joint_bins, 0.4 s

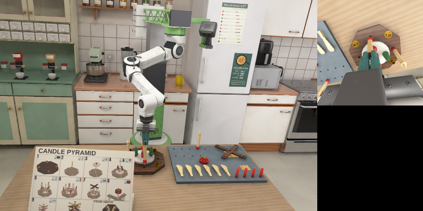R joints 69 80 -108 86 81 -72 38, 820 -310 187, 0 1 -100, -30 -95 -1, 8. Torso joints 597. Base. Camera 1909 -623 834, -88 30 -36, 30 95 6

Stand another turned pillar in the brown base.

127 124 127 123 126 130 126 0 128 128 128 128
